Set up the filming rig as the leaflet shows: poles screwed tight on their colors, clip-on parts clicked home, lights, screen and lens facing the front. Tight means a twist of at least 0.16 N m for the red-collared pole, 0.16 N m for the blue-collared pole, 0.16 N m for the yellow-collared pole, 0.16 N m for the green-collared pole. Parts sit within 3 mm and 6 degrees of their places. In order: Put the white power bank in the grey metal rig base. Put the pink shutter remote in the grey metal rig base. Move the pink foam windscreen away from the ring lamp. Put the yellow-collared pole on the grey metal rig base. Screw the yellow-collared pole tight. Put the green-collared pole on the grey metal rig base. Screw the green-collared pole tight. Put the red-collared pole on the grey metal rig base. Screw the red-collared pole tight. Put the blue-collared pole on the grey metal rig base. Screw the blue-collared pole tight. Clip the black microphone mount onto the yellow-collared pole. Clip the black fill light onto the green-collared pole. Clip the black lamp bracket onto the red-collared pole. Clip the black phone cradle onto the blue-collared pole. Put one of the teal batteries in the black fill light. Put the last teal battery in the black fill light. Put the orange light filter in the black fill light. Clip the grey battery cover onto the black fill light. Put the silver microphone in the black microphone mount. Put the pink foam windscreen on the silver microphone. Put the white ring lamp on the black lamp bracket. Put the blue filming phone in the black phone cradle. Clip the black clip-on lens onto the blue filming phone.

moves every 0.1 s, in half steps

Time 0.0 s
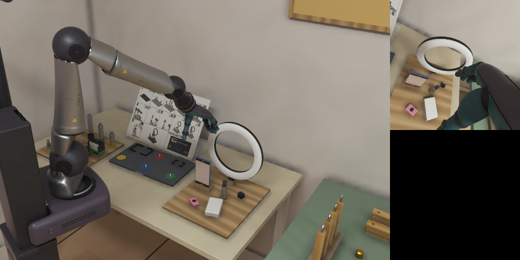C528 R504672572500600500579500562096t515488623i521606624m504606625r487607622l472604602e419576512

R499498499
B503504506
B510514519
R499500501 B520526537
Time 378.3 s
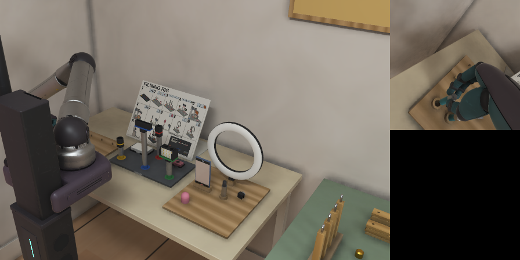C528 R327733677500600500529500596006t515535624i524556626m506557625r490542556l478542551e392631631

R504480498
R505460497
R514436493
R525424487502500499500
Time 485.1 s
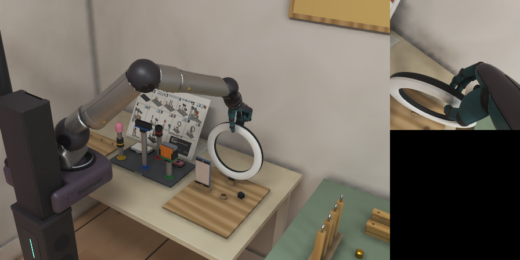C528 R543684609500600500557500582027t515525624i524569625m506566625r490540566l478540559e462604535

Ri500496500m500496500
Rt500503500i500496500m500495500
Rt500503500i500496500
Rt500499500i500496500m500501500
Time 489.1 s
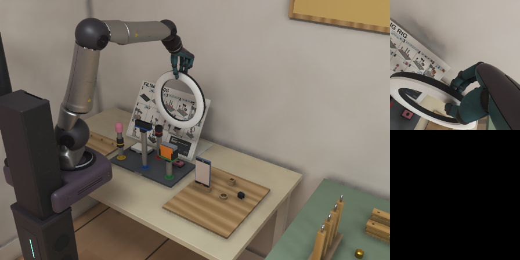C528 R484643647499600500554501584018t515528624i523562625m506561626r490543556l478542551e424579549

R406456557501498502500
R413462554
R421470547
R431482540
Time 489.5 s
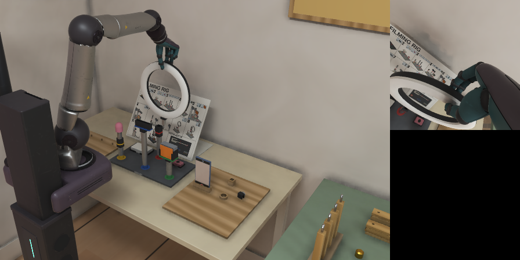C528 R469637657499600500553501585018t515528624i523562625m506561626r490543556l478542551e419577552

R443492534500498500500
R460506523
R475514513
R488512504
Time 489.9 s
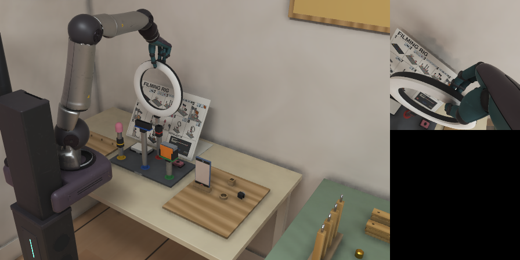C528 R462639661499600500552501585018t515528624i523562625m506561626r490543556l478542551e418577554

hold
hold
hold
hold
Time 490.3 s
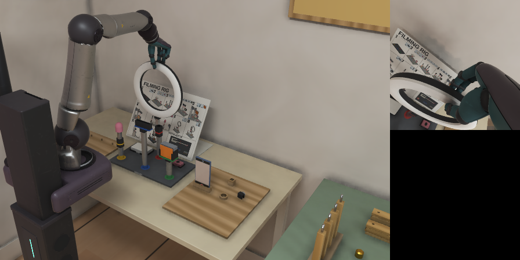C528 R462639661499600500552501585018t515528624i523562625m506561626r490543556l478542551e418577554

hold
R501498497
R503498496
hold
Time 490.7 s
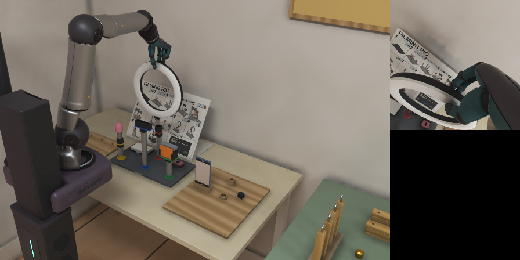C528 R462639661499600500552501585018t515528624i523562625m506561626r490543556l478542551e418577554

Rt500522492m500488494
hold
hold
R501500497
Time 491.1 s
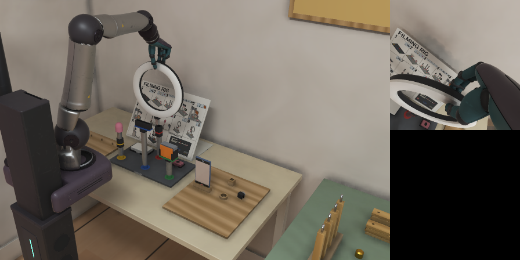C528 R463639661499600500552501585018t514528624i524562625m507562626r490543556l478542551e418577554

R504502498
R504504498
R504504498
hold
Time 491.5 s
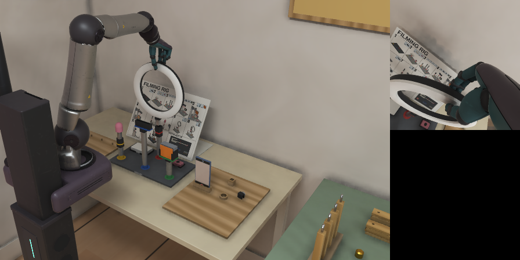C528 R463641661499600500552501585018t514528624i524562625m507562626r490543556l478542551e419577555

Rt502522493
R501498497
hold
hold
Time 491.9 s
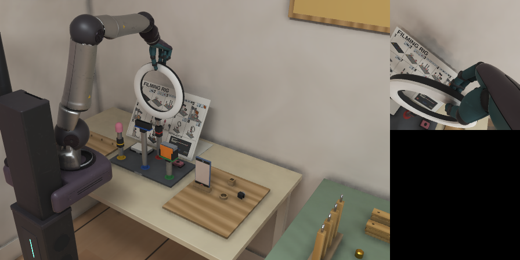C528 R463641661499600500552501585019t515528624i524562625m507562625r490543556l478542551e419577555

R501498497
R500500500
R500504500
R499504498
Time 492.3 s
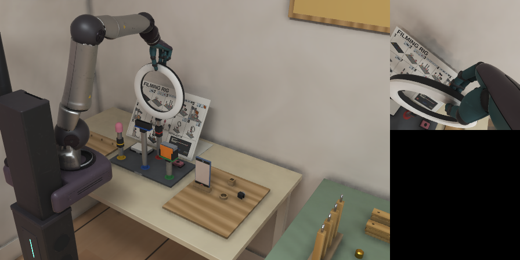C528 R464642662499600500552501585019t515528624i524562625m507562625r490543556l478542551e419578555

R501506497
R500506496
hold
Rt503522493m498487494
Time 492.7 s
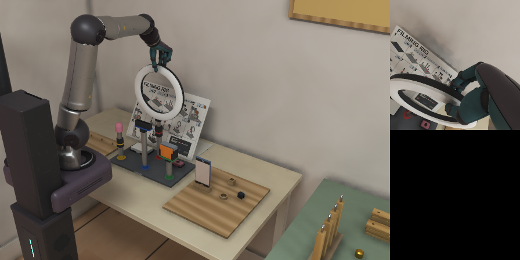C528 R464643661499600500552501585019t515528624i524562625m507562625r490543556l478542551e420578555

R499500498
hold
hold
hold
R498502496
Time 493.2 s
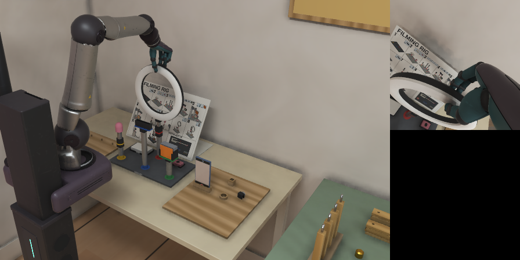C528 R464643662499600500552501585019t516528624i523562625m506561625r490543556l478542551e420578555

R498508496502500499500
R497512495
R497512495
R497512495501502497500
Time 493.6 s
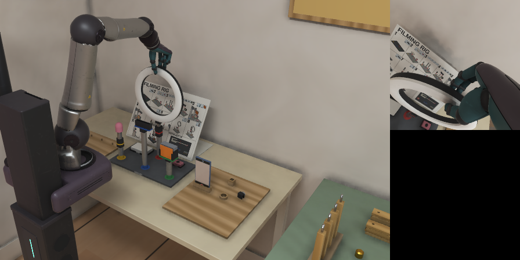C528 R463646661499600500552500585019t516528624i523562625m506561625r490543556l478542551e419578555

R497514495e504502498
R495514496
R496512497502500499500
R498508496
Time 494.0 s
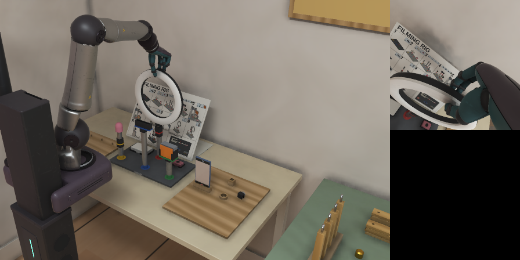C528 R463649661500600501553499585019t516528624i523562625m506561625r490543556l478542551e420578555

hold
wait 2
R499500498t500511497i499495498m500494497
Rt500499500i500499500m500499500
Rt500498500i500502500m500502500
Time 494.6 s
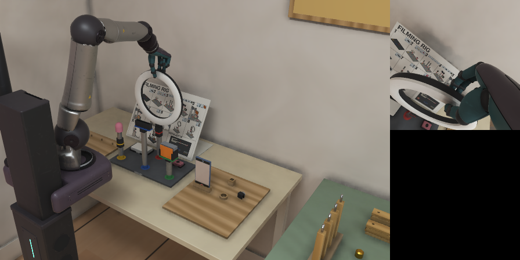C528 R463649661500600501553499585021t515526624i523562625m506562626r490543556l478542551e420578555

R500498496t500496500i500504500m500504500
Rt500495500i500509500m500510500r500499502l500499501
Rr501497503l501497503
Rt500499500i500504500m500505500r500499505l501498505
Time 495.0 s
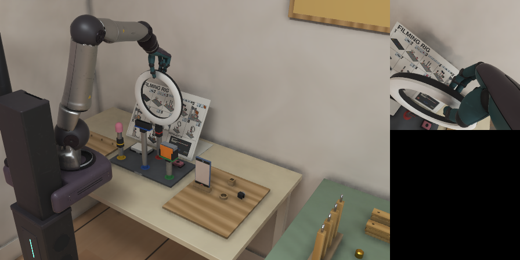C528 R463649661500600501553499585034t515522624i523570625m506570626r490542557l478540552e420578555

Rr500499503
R499494498t500502500r500501505l500500502
R499488498r500499505l500500502
R499478498
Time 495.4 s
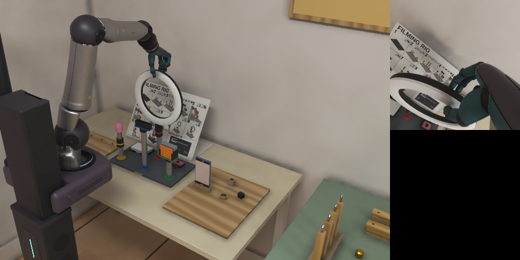C528 R463648661500600501553499585033t515523624i523571625m506571626r490541564l478539557e419578555

R501468497r500500502l501500502
R500464496r500500501
R500462496l500500502
R498466496l500500502
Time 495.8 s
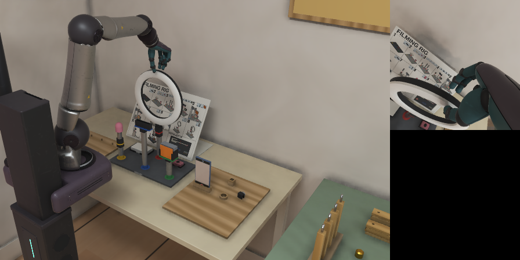C528 R463643661500600501553499585033t515523624i523571625m506571626r490540566l479539558e418577554

R499472498
R499480498
hold
hold
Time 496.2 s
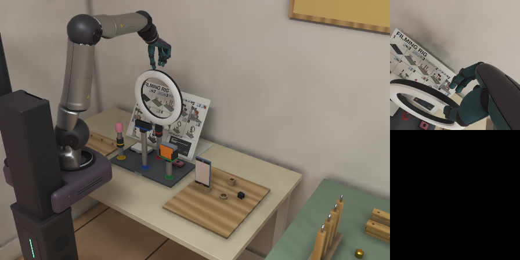C528 R463639661500600501553499585033t515523624i523571625m506571626r490540566l478539560e417577554

hold
hold
R507488487m500499500
R517478476
R535480455
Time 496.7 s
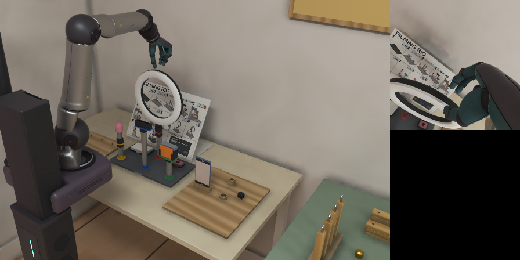C528 R464637659500600501553499585033t515523624i523571625m506571625r490540566l478539560e416577553

R548494437500502500500
R564514420
R574526408
R579534401500502500500
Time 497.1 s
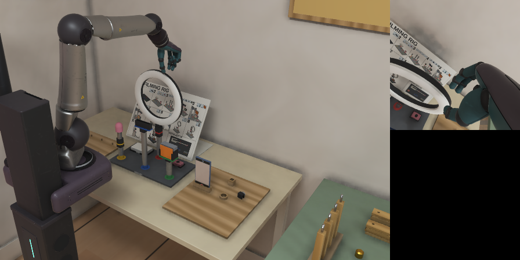C528 R475640646500600501554499584033t515523624i523571625m506570625r490540566l478539560e412576550

R582538397500504500500
R580542398e505500479
R581544400
R579550401498502501500
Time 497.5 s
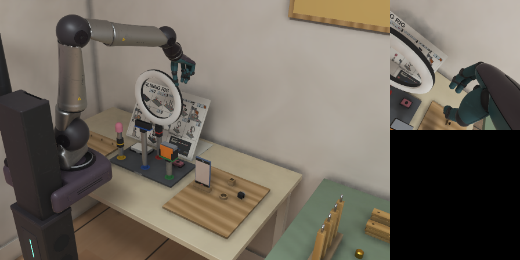C528 R489647628500600501555499584033t515523624i523571625m506570625r490540566l478539560e412576546

R577558404498504501500
R570572410
R565582417
R558596425
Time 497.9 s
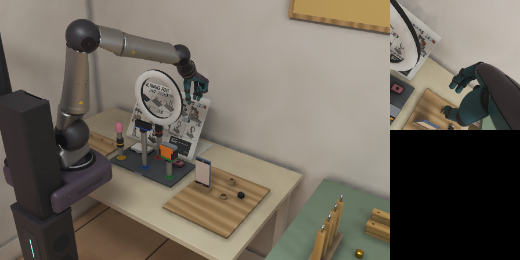C528 R501660613500600500556500583033t515523624i523571625m506570625r490540566l478539560e420578541

R552604435499502498500
R543614444
R535618455
R526622464
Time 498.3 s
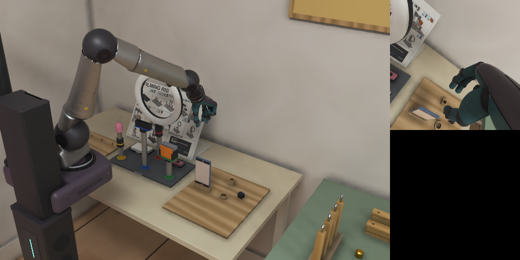C528 R509679604500600500557500582033t515523624i523571625m506570625r490540566l478539560e432583535

R519620472
R512614480
R509602486
R503586492
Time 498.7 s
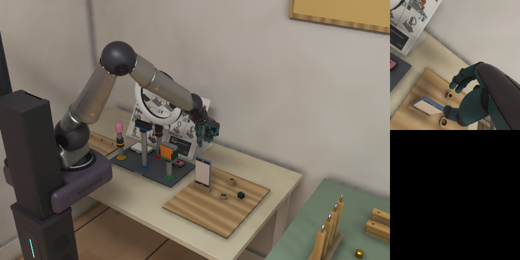C528 R512699601500600500557500582033t515523624i523571625m506570625r490540566l478539560e445591532

R500572496
R498556496
R499542498
R499526498
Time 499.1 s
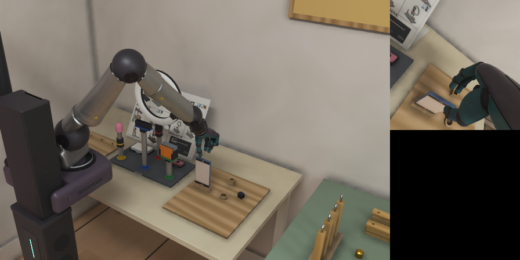C528 R512709600500600500557500582033t515523624i523571625m506570625r490540566l478539560e452596531

hold
R497502499
hold
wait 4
R496498502
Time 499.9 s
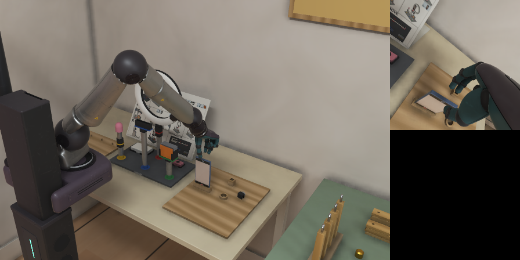C528 R512710600500600500557500582033t515523624i523571625m506570625r490540566l478539560e453597531

hold
hold
R497498499
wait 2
R497514499
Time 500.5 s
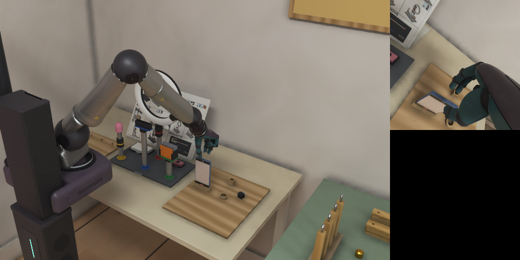C528 R512709600500600500557500582033t515523624i523571625m506570625r490540566l478539560e453596532

R498530501501502502500
R498546501
R498550501
R497544499
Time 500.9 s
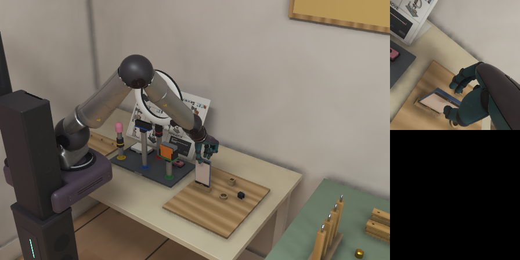C528 R512717601499600500558500582033t515523624i523571625m506570625r490540566l478539560e458600532

R497536499
R497522499
R497510499
hold
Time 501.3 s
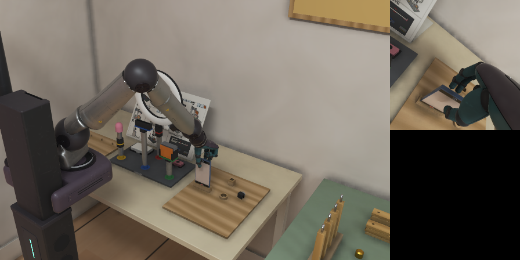C528 R512721601499600500558500582033t515523624i523571625m506570625r490540566l478539560e461603532

Rt500505500i500495500m500495500
hold
Ri500495500m500495500
Rt499504500i500495500m500494500
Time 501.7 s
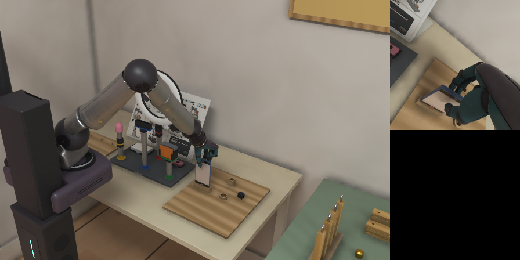C528 R512721601499600500558500582022t516528624i523565625m506565626r490540566l478539560e461603532

Rt499504500i500495500m500495500
Rt500504500i500495500m500494500
Rt500504500i500495500m500494500
Rt500504500i500495500m500494500
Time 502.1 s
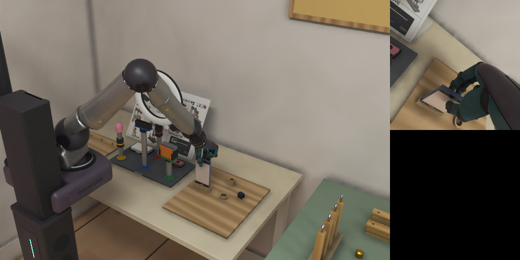C528 R512721601499600500558500582010t515533624i524559626m506557626r490540566l478539560e461603532

Rt500504500i500495500m500494500
Rt500504500i500494500m500494500
Rt500499500i500494500m500499499
Rt500504499i500499499m500497498
